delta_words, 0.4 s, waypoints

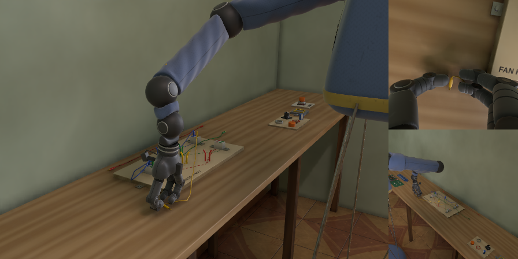R -97 595 1104, -11 99 8, 47 -2 88, 18, tips 0 -20 156, 15 20 158, -15 21 158. Base. Camera 604, 0 31 95, 100 0 0

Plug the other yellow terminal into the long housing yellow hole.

R right 1 down 2 near 1 tipaway 3 tipleft 5 open 10t500494502i500504502m500503502 B500500500
